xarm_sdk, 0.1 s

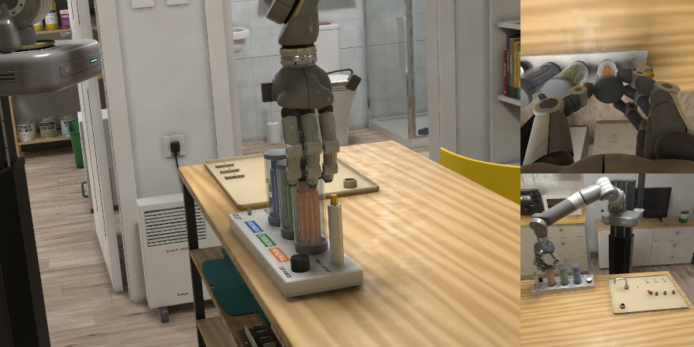R 676 -236 174, 1 -2 -100, 39 -92 2, 49, tips 0 -35 175, 30 24 176, 0 38 179, -30 24 177. Base. Camera 951 -1618 534, -24 94 -25, 97 23 -7
arm.set_servo_cartesian([676.4, -236.1, 174.1, 178.8, -0.1, 23.2])
arm.set_gripper_position(276)
arm.move_thumb(0.0, -34.6, 175.3)
arm.move_index(30.3, 24.0, 176.2)
arm.move_middle(0.0, 38.1, 178.5)
arm.move_ring(-30.3, 24.1, 176.6)
base.move(0.0, 0.0, 0.0)

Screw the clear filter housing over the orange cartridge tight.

arm.set_servo_cartesian([678.2, -235.7, 173.0, 179.0, -0.5, -2.8])
arm.set_gripper_position(192)
arm.move_thumb(0.0, -17.4, 170.5)
arm.move_index(30.3, 23.1, 175.9)
arm.move_middle(0.0, 20.1, 175.2)
arm.move_ring(-30.3, 22.2, 176.2)
